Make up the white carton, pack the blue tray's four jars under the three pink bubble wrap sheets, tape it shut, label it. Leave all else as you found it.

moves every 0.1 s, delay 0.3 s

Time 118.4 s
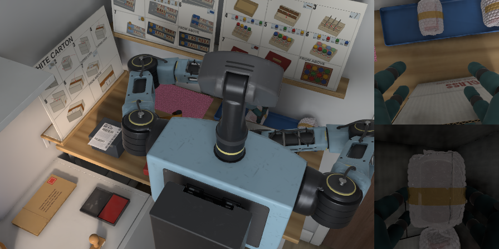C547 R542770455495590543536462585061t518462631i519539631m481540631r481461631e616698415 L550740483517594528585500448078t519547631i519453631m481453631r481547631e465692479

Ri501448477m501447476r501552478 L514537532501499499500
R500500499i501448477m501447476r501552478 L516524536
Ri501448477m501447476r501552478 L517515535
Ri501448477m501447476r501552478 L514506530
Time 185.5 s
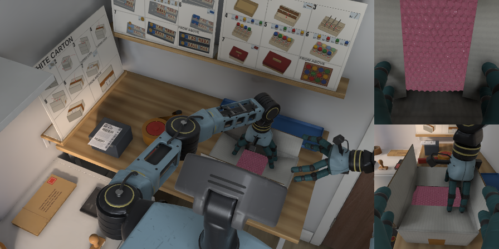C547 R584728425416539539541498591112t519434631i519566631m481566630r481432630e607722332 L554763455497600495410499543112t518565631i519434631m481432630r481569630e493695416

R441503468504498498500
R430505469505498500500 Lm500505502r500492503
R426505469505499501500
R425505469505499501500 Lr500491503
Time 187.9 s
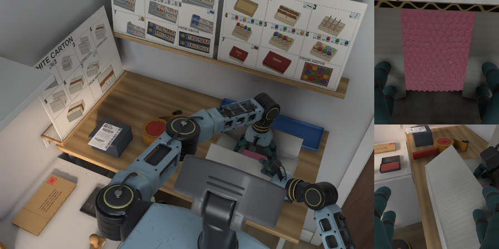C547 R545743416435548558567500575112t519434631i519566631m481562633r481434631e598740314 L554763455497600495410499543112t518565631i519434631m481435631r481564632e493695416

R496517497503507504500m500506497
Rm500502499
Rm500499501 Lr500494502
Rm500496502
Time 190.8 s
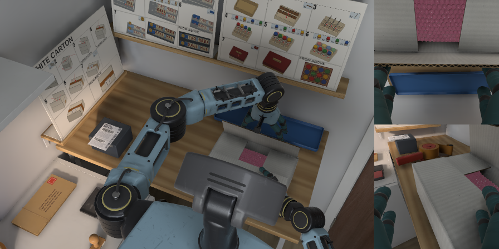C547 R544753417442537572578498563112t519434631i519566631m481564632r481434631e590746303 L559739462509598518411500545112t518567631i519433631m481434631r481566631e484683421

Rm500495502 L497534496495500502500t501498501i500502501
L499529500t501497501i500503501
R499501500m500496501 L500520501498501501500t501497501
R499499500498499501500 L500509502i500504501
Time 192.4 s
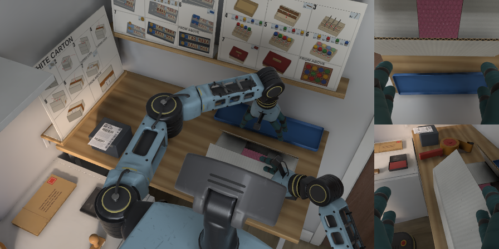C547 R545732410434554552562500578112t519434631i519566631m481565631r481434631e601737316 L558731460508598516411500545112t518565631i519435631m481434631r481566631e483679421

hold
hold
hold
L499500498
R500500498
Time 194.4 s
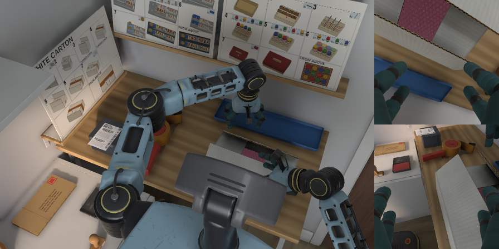C547 R543727411434556550563504578112t519434631i519566631m481566631r481434631e601735319 L540729464501599514400502493069t518541631i519456632m481456631r481545632e471678424

R484488545495524492500 L449501508491456500500t500492499i500512499m500512499r500488499
R487500542503526494500 L452500507490457499500t500497500i500504500m500504500r500497500
R490510538513526497500 L456500506490457499500t500502500i500499500m500499500r500501500e478502497
R493517534520526500500 L458501505491457499500i500495500m500495500r500504500e478503497
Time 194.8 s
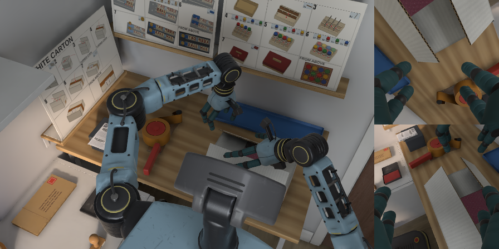C547 R539719427447567552577512563112t519434631i519566631m481566631r481434631e597726339 L521730467496600505418500442062t518538631i519460632m481461631r481540632e458679425

R493520531524524502500 L461505504493456499500e478503497
R494520527524522503500 L464509502496456500500e474505494
R494516520520517503500 L465513501499456501500e474505494
R495512513515512502500 L466514500501456502500e473504492
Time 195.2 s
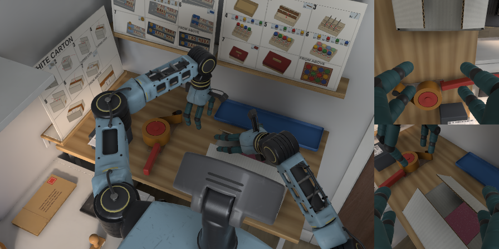C547 R535722441468560574593503537112t519434631i519566631m481566631r481434631e589725344 L505731470499600492458493409060t518538631i519462631m481462631r481538631e449680424

R497506506509507501500 L467514500502456503500
L468515499502455503500
R501500499502501500500 L468515499502455503500
L468515499502455503500
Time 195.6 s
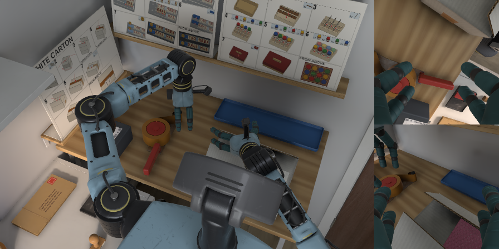C547 R534727449482542589598500519112t519434631i519566631m481566631r481434631e582733340 L493735471503600491510491401061t518539631i519461631m481461631r481539631e439681421

L467515499502456503500
L467515499502456503500
L469515499502457503500
L471513500502460503500
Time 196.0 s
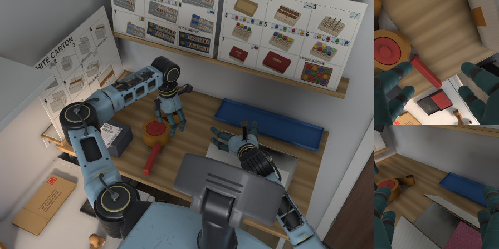C547 R534727450484539591598500518112t519434631i519566631m481566631r481434631e580734339 L482741471503600495560495421061t518539631i519461631m481461631r481539631e429683417

L478510499502468502500
L484507499502478502500
L491503499501488501500
hold
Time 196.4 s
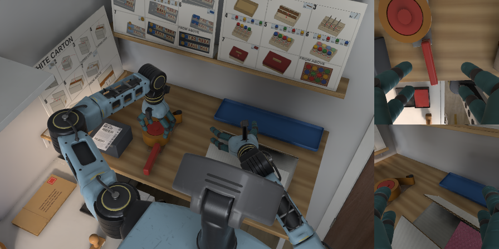C547 R533727450484539591598500518112t519434631i519566631m481566631r481434631e580734339 L471746471501600498592498460061t518539631i519461631m481461631r481539631e423685413

hold
L501499498
hold
hold
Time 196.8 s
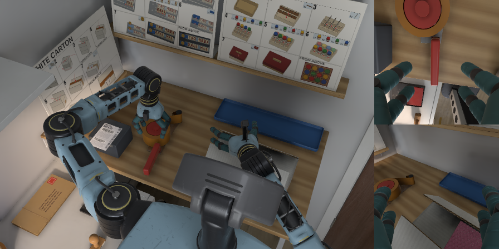C547 R534728450484539591598500518112t519434631i519566631m481566631r481434631e581734339 L467748472500600500597500474061t518539631i519461631m481461631r481539631e420685411

hold
R501499499 L501499498
R502499499
L502499498
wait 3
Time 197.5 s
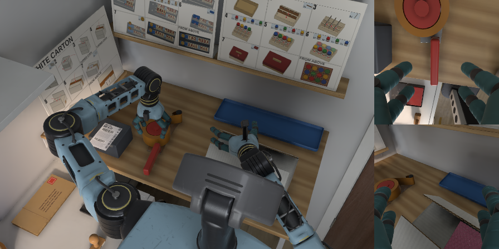C547 R534727450484539591598500518112t519434631i519566631m481566631r481434631e581734339 L468748471500600500597500474061t518539631i519461631m481461631r481539631e420685411

R501502498 L499508499t500495500i500505500m500505500r500495500
R501505498 L499519499e503502502
R502511498501501500500 L498537499t500495500m500505500e505506503
R503516498502501500500 L498550499500501500500t500495500i500505500m500505500r500495500e507509504
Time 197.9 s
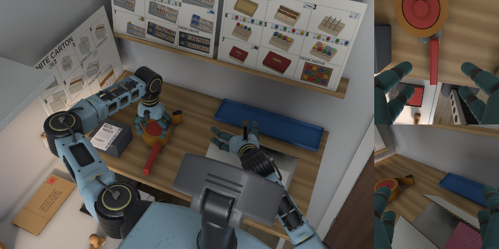C547 R534727450484539591598500518112t519434631i519566631m481566631r481434631e581734339 L468748471500600500597500474061t518539631i519461631m481461631r481539631e420685411

R503520498503501501500 L497557499t500495500i500505500m500505500r500495500e509512505
R503522497504501501500 L498555499501502500500t500495500i500505500m500505500r500495500
R502523497505501501500 L498546499t500495500i500505500m500505500r500495500
R502523497507501501500 L499536498t500495500i500505500m500505500r500495500
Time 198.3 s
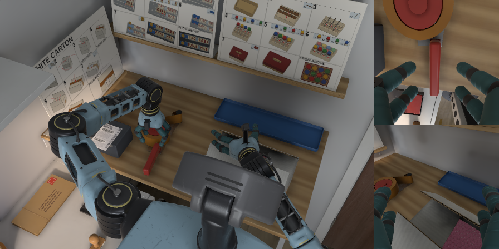C547 R535732450485538591599500517112t519434631i519566631m481566631r481434631e580735338 L467761472500600499596500473049t518532631i519467631m481467631r481533631e422687412

R501524497507501501500 L500524498t500495500i500506500m500505500r500494500
R501524497508501501500e492511486 L500515498t500495500i500506500m500505500r500494500
R501525497507501501500 L501508499t500495500i500506500m500505500r500494500
R501525498508501502500r500501500 Lt500495500i500506500m500505500r500494500
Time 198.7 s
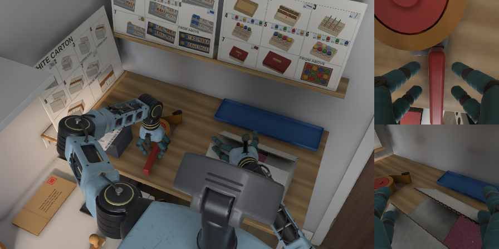C547 R535739449485532594599500516112t519434631i519566631m481566631r481434631e579739333 L467777472500600499596500472037t518526631i519472631m481472631r481528631e425692414

R501525498507502502500 Lt500495500i500506500m500505500r500494500
R500524497506502502500 L500499498t500495500i500506500m500505500r500494500
R500519497505502501500 Lt500495500i500506500m500505500r500494500
R500515497 Lt500499500i500501500m500505500r500494500
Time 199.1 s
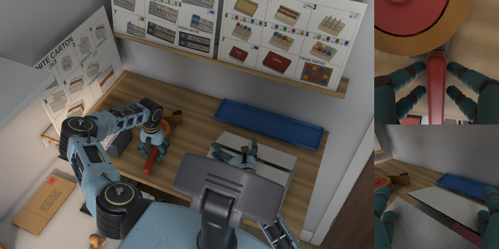C547 R535747449486523596599499515112t519434631i519566631m481566631r481434631e576743328 L467780472500600500596500472024t518520631i519479631m481478631r481521631e426693415

R501511498 Lt500494498i500511496m500509497r500490497
Rr500497499 Lt500481491i500529485m500528486r500472485
Lt500471483i500543470m500541472r500459470
R501503498500500500500 Lt500468480i500546464m500544466r500456464
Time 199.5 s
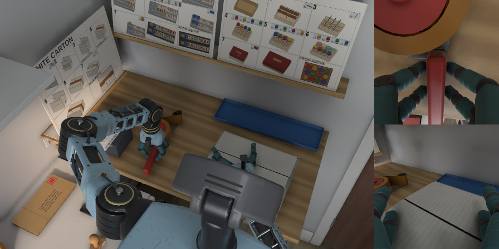C547 R535752449488518598599499513112t519434631i519566631m481566631r481436632e570746324 L467780471500600500596500472019t518517632i519481632m481482632r481517632e426693414

Rr500496498 Lt500470481i500545465m500544467r500457466
Rr500495498 Lt500470482
hold
Rm500499500r500494498
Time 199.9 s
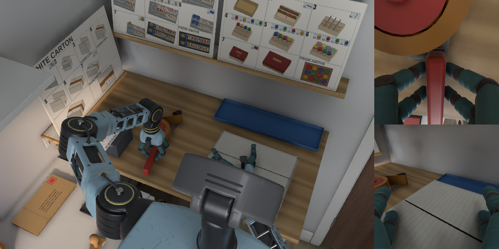C547 R535753449488517598599499513112t519434631i519566631m481566631r481436632e569747323 L467780471500600500596500472015t518514630i519483631m481483631r481514631e426693414

Rm500499501 L500498500
hold
Rr500494497
hold
Rm500499500r500494497
hold
Rr500494497
Rr500494498 L500496499
Rr500494498 L500491499
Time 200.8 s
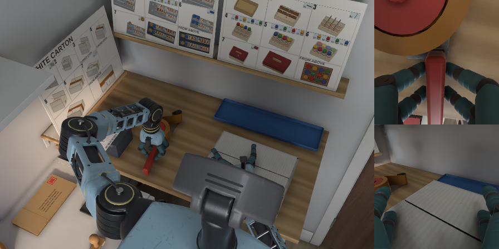C547 R535753449488517598599499512112t519434631i519566631m481566631r481435631e568747323 L467780472500600500596500472015t518514630i519483631m481483631r481514631e426693415

L501481499
L501470499
L505460499503503502500
L509455498506507505500
L518454497511513510500
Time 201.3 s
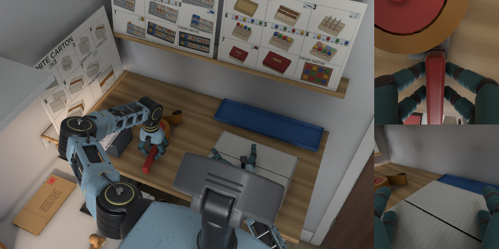C547 R535753449488517598599499512112t519434631i519566631m481566631r481434631e569747323 L467778472500600499596500472015t518514630i519483631m481483631r481514631e426692414

L526456495516519515500
L534458494520524519500
L538460493522527521500e515490510
L539460493522528522500e519489512
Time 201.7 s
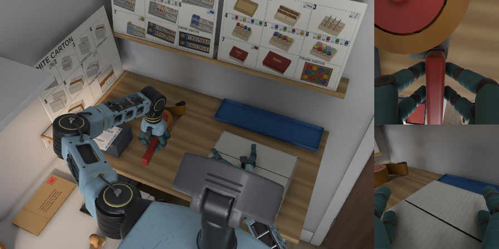C547 R535753449488517598599499513112t519434631i519566631m481566631r481434631e569747323 L469764471495600504594506466015t518514630i519483631m481483631r481514630e423689413

L538461492522528522500e522489512
L538462492523528521500e524491512
L537462492523528521500e525490511
Rm500500499 L538463492522528521500
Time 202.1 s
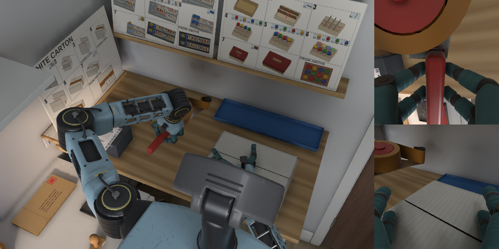C547 R535753449488517598599499513112t519434631i519566631m481566631r481434631e569747323 L480750470477592531574537445015t518514630i519483631m481483631r481514630e427685416

L538462493522528522500
L538462494521528523500
L538462495521528523500
L539462495520528523500e524484505
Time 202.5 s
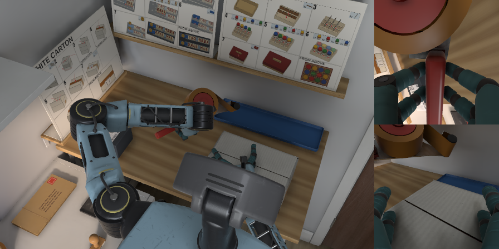C547 R535753449488517598599499513112t519434631i519566631m481566631r481434631e569747323 L493737469471573562540568438015t518514630i519484631m481483631r481514630e435682420

Rm500500501 L539462495520528523500
Rr500495498 L538461495520528523500t500471483m500545466r500458468
Rm500500501 L536460494520528523500
L531457490520528521500e500479496
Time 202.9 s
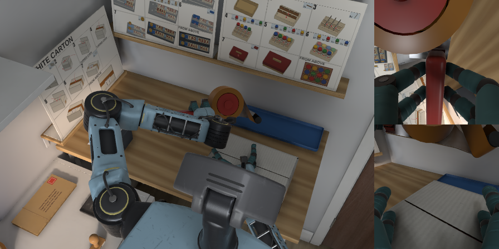C547 R535753449488517598599499513112t519434631i519566631m481566630r481434631e569747323 L507724468480548586497587451015t518515630i519484631m481483631r481514630e444678422

L525451483520529520500e487476492
Rr500496497 L518445475520530518500e473476487
Rm500501500 L513442468519531518500e458488484
L516446464518528519500e465493486
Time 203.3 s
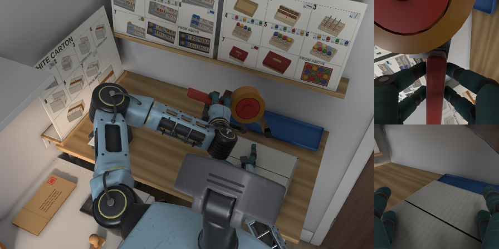C547 R535753449488517598599499513112t519434631i519566631m481566631r481434631e569747323 L520710467501523597459589480015t518515630i519484631m481483631r481514630e448671422

Rr500496498 L526457463517522521500e488490493
L541472464516515524500e526478500
Rm500499500 L557487464516508527500e560470505
L566496464515503529500e582470503
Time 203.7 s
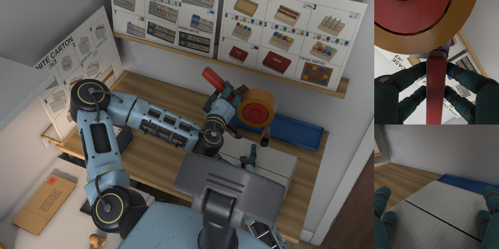C547 R535753449488517598599499512112t519434631i519566631m481567631r481434630e568747323 L527691457533505594438577518015t518515630i519484631m481483631r481514630e437665418

Rm500499500r500495499 L570501463515501529500e591475496
L569504462514500527500e589482488
L568507462513500524500e585491481
L567511463510500520500e580500476
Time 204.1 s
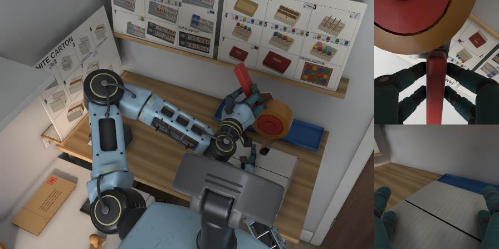C547 R535753449488517598599499513112t519434631i519566631m481566631r481434630e568747323 L544684445545500589421548539015t518515630i519484631m481483631r481514630e453656418

R500503499r500497499 L566515464507501515500e574510473
L564522465505501511500e567518472
L559528467503501507500e561526471
L550537473502501505500e552532473
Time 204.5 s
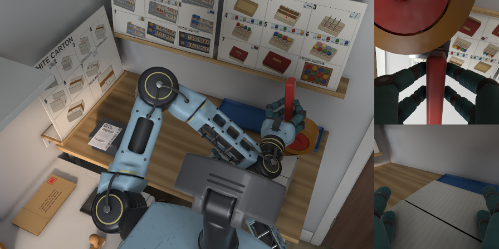C547 R535753449488517598599499513112t519434631i519566631m481566631r481433631e568747323 L568686433544500590411514544015t518515630i519484631m481483631r481514630e483651413

Rr500498499 L537546480
Rm500501499 L522553488e527545490
L509554494500501500500m500545465e514551501
L500547499e505546506
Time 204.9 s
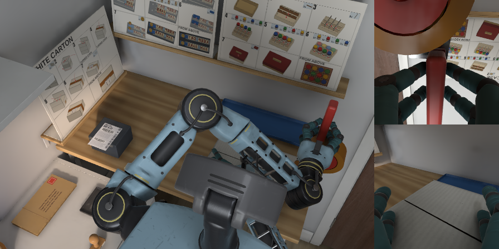C547 R536753448488517598599500513112t519434631i519566631m481565631r481433631e568747323 L592698421544500590410501544015t518515630i519484631m481483631r481514630e509662401

Rm500502499r500499499 L496536502e500537507
L495522502e497522506
L496511501e498513504
hold
